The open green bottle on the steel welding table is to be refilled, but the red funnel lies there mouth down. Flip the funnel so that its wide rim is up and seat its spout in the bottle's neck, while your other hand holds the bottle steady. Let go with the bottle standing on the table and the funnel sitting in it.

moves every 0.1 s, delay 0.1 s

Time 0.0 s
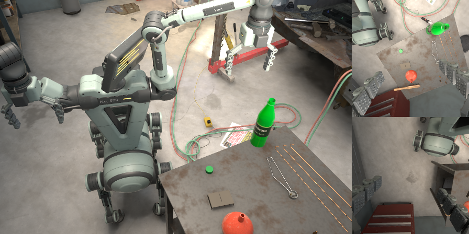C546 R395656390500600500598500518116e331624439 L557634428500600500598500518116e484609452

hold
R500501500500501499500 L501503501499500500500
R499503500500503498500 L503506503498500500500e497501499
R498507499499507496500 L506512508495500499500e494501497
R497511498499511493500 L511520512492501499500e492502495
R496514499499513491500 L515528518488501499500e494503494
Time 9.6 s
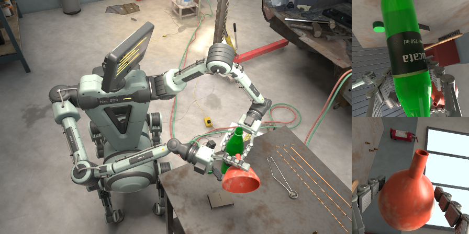C546 R553687364588501452499400497106e419713382 L557719410446540426581500441067e536630440

R496479515482500501500e496487495
R496480516481500501500e497489496
R497481516481500501500
R497481516482500501500
R497482517482500501500
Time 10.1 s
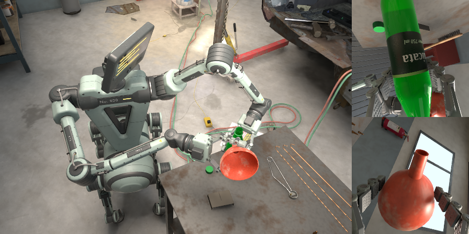C546 R550675372588485455501405532106e417707380 L557719410446540426581500442067e536630440

R497483518481500501500e498486497
R498483519481500501500
R499484520481499502500
R500486521481499502500
R501487521482500501500e500488499
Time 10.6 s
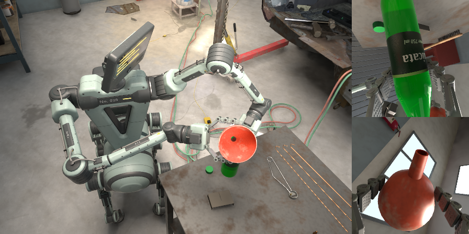C546 R549666383589473463503423564106e416700378 L557719410446540426581500442067e536630440

R502488523482500501500e502487500
R504490523481500501500e504485501
R505493523481500501500e506486502
R507495523482500501500e506489503 Le501499503
R509497523481500501500e506488503
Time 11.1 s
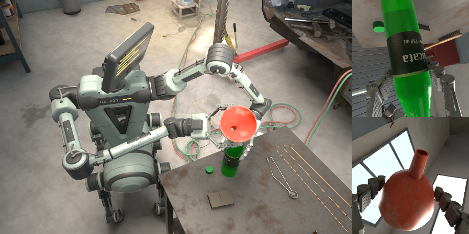C546 R551661395589463474505451587106e418693379 L557719410447540426581500442067e536630440

R510498523481499501500
R511502522482500501500
R513503520482500502500
R513505519483500502500e511492506
R511505515485500501500e509493505
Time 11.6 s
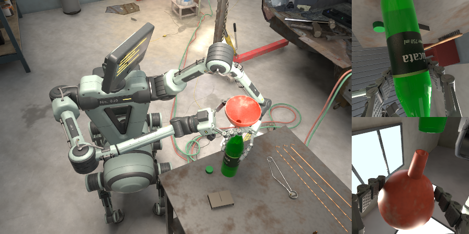C546 R557661408590458489506485599106e423688381 L557719410446540426581500442067e536630441

R509505511489499501500e507495504
R505503506494500501500e505497503
R502501502e501498501
R501500501e502500501
hold
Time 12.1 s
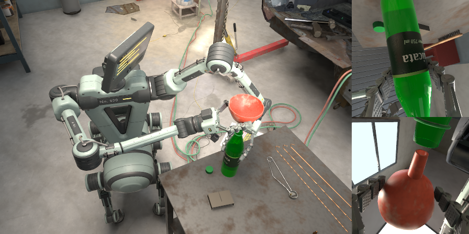C546 R560663412591458495506500600106e426686383 L557719410446540426581500442067e536630440

hold
R499502500500500499500
R499505500
R499508499e499506499
R499510499e499506499
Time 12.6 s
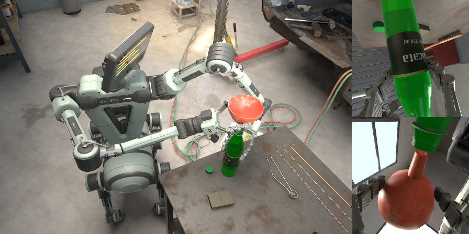C546 R560664412590457495506499600106e426687383 L557719410446540426581500442067e536629440

R500511500e500505500
R500512500e501508500
R500511500e500509500
R500511500e500506499
R500509500e499504500
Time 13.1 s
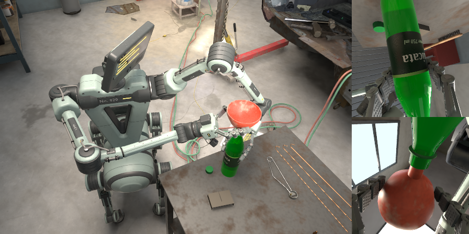C546 R560670412590457495506500600106e426691383 L557719410446540426581500442067e537629440

R501504500
R501502500
hold
hold
R500500500500500500511
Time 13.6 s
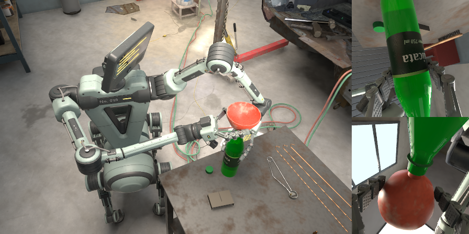C546 R560672412590457494506499600105e426693383 L557719410446540426581500442067e537629440

hold
hold
hold
hold
hold
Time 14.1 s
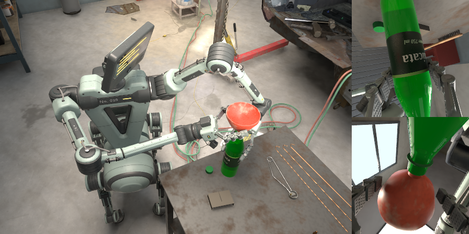C546 R560672412590457494506499600116e426693383 L557719410446540426581500442068e537629440

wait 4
R500501500
R498501500
R495502500
R489504500
R481507501
